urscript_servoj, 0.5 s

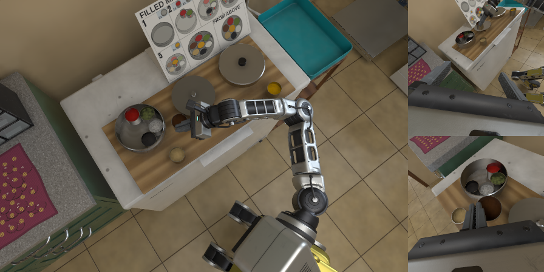R joints 85 59 -57 106 -94 71 12, 529 -203 988, 61 44 -66, 58 -82 -1, 3. L joints 84 70 -21 108 -56 91 -35, 352 246 1137, 43 -74 -52, -88 -20 -43, 110. Torso joints 235. Base. Camera 299 -8 1888, 15 -23 -96, -84 -54 0
servoj([1.4883, 1.0239, -0.9884, 1.8506, -1.6379, 1.2419, 0.2159]) # right
rq_move(248) # right
servoj([1.4607, 1.2151, -0.3735, 1.8768, -0.9848, 1.5871, -0.6051]) # left
rq_move(0) # left
set_torso([0.235])
set_base([0.000, 0.000, 0.0000])

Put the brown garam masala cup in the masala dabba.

servoj([1.5817, 0.6486, -1.1237, 1.3893, -1.7045, 1.1638, 0.0607]) # right
rq_move(255) # right
servoj([1.4422, 1.2162, -0.3591, 1.8824, -0.9856, 1.5852, -0.6071]) # left
set_torso([0.237])
set_base([0.000, 0.000, -0.0001])
